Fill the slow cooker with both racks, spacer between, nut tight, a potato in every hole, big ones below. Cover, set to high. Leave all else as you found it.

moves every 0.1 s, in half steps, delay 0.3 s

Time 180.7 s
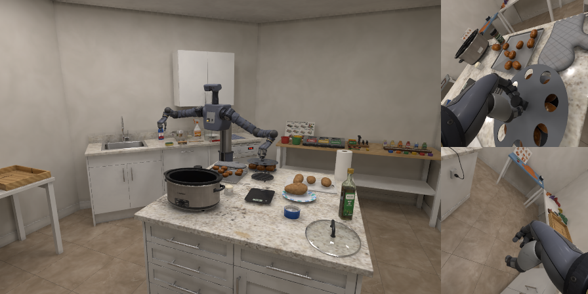C513 R354608907500600500450500414022t515521624i515573626m507543574r490540566l479539559e370578999 L594648795500600500587500550022t515473625i523436625m506436625r490457556l478459551e593609878

hold
L501500498t501483495
hold
L499502497
hold
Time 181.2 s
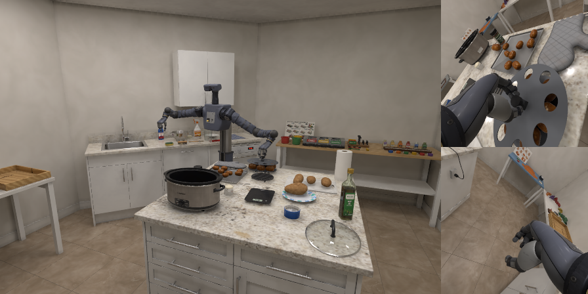C513 R354608907500600500450500414022t515521624i515573626m507543574r490540566l479539559e370578999 L594648795500600500587500550022t515472625i523435625m506435625r490457556l478459551e593609878

hold
L497498498
hold
hold
L498498499500522500500
L498498499500548500500
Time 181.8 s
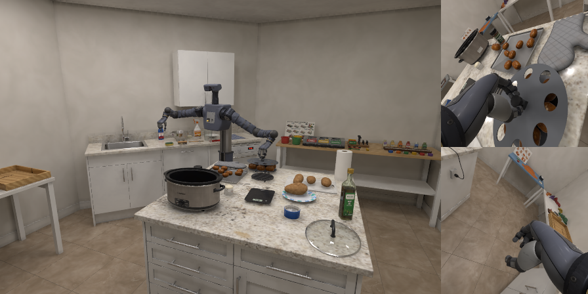C513 R354608907500600500450500414022t515521624i515573626m507543574r490540566l479539559e370578999 L594649795500600500587500550022t515472624i523435625m506435625r490457556l478459551e593609878

L499498497500564500500
L499498497500570500500t501487497i500505499m500505498
L498498499500566500500t500496499i500502499m500501499
L498498499500550500500t499501500i500499500m500499500
L500498500500498500500t499502500i499498500m500497500
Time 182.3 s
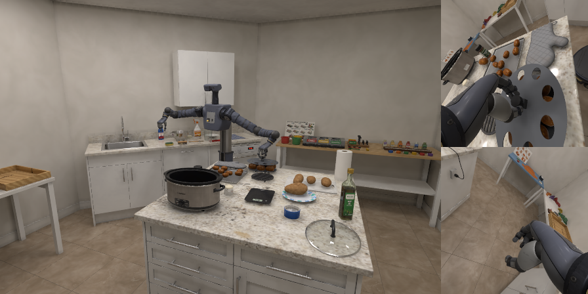C513 R354608907500600500450500414022t515521624i515573626m507543574r490540566l479539559e370578999 L594649795500600500599500516022t516472624i523435625m506435625r490457556l478459551e593604870

L500498500500446500500t499503500i499497500m500496500
L501500503500412500500t500503500i500497500m500496500
L501500503500398500500t500503500e501552593
L499500502500392500500r500500501
L498498499500392500500t500501500m500499500r500501502l500501504
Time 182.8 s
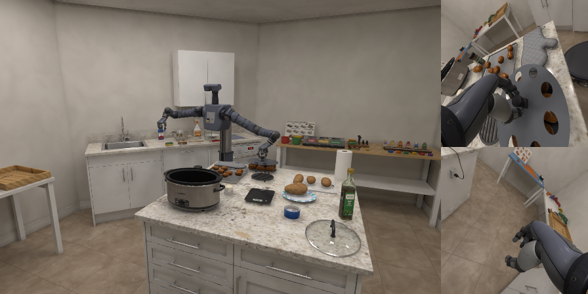C513 R354608906500600501450500414022t515521624i515573626m507543574r490540566l479539559e370578999 L594648795500600500599500516028t515476625i523432625m506432625r490457556l478459551e593602866

L498500499500392500500i500499500r500502506l500501503
L498500499500392500500t500499500r500501504l501502506
L498500499498392499500r500501506l501501504e463544543
L500500500498392499500r500501505l500500503
L498500499500392500500r500501505l500500502
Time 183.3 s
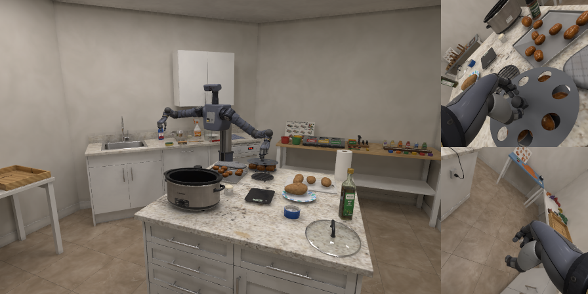C513 R354608907500600500450500414022t515521624i515573626m507543574r490540566l479539559e370578999 L594649795500600501539499592032t515478625i523430625m506430625r490459559l478460554e591615889

L498502499500392500500r500500502
L499502497500392500500r500500501
L501500498503394499500t500495500i500503500m500504500l501500501
L500500500503402499500t500488499i500511500m500511500
L500500500503418499500i500511500m500511500
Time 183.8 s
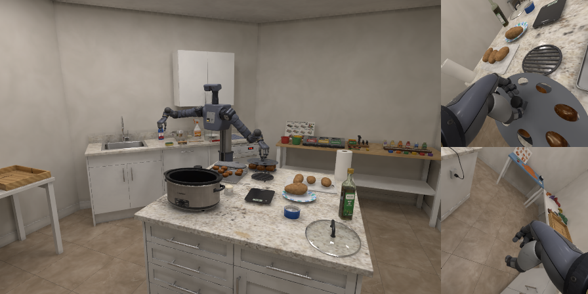C513 R354608907500600500450500414022t515521624i515573626m507543574r490540566l479539559e370578999 L594649795499600499442500581032t515477625i523430625m506430625r490460566l478461559e580627892

L500500500503452499500t500497499i500499500m500499500
L500500500503484499500t502492497i499497499m500501497r500500498l500500498
L499502502t503486495i499500498m500504496r500500497
Lt503485496i499504498l500500497
L500498500502504501500t502485496i500506498m500508497r500500497
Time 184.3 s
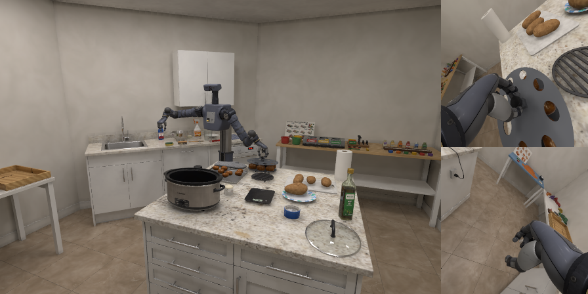C513 R354608906500600500450500414022t515521624i515573626m507543574r490540566l479539559e370578999 L594648795500600499403500526024t514473625i524436626m506434626r490460566l479461559e569633876

L501498498502530501500i500505499r500500497l501499498
L501498498501560498500t501491498i500503500m499506499l501499498
L502498501500582500500t501490498r500500497l501499498e541484565
L501498503500594500500t500488497l500500498
L502500501499598502500t499486496i499503499m500506498r500500497l500500498
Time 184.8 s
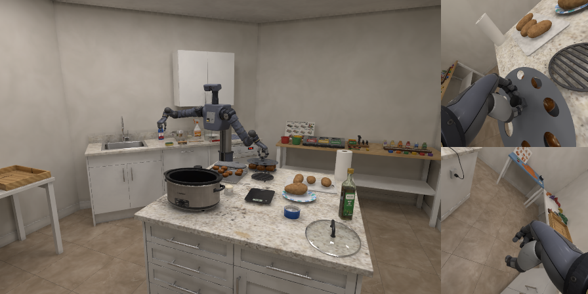C513 R354608906500600500450500414022t515521624i515573626m507543574r490540566l479539559e370578999 L593649795500600501409499541021t516471624i524436624m506434624r490460561l479460556e570633878

L502500501499598502500i499505498m500507497l500500498
L502500501499598502500t498486496r499499498
L502500501499600502500i500504499l500499498
L503498499499600502500
L503498499499598502500r500499499
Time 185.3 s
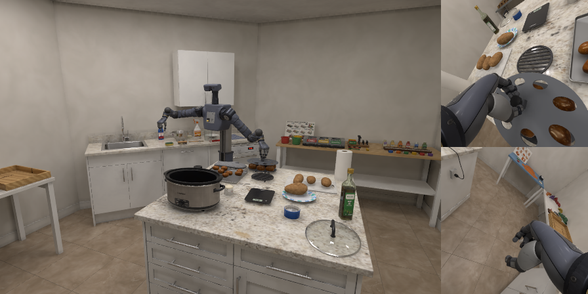C513 R354608907500600500450500414022t515521624i515573626m507543574r490540566l479539559e370578999 L593649795500600501473499596020t517471624i523436624m505434625r491460558l479460552e581626893

L503498499499598502500e525464452
L503498499499600502500
L501498498499600502500t497487496r500498499
L502498497499598502500
L502498497499600502500
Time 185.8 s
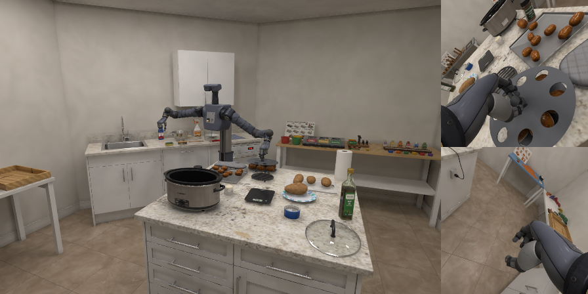C513 R354608907500600500450500414022t515521624i515573626m507543574r490540566l479539559e370578999 L594649796501600501560499580020t517470624i524436625m505434625r490459556l478459551e592613889

L502498497500598500500t497490497i499503499m501505498
L499498497502588501500t499497499i500501499m500502499
L499498497502570501500t500501500i500499500m500499500r500501500
L501498498500514500500t500502500i500498500m499498500
L500498500500456500500t499503500i500497500m500497500
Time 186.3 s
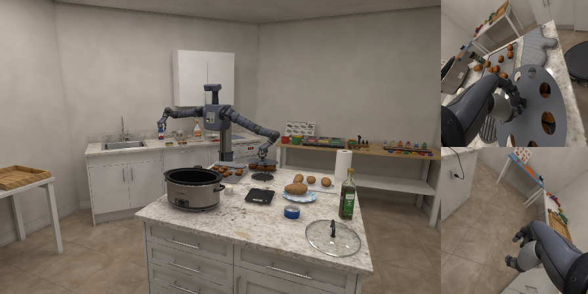C513 R354608907500600500450500414022t515521624i515573626m507543574r490540566l479539559e370578999 L594649796500600500600500501021t517470624i524435625m506434625r490457556l478459551e594601867

L499498502500422500500m500497500e511538569
L499498502500408500500t500502500i500498500m500499500
L502500501500404500500i500499500
L500502500500402500500i500501500
L498500499500402500500t499501500i500500501r500502502l500501501
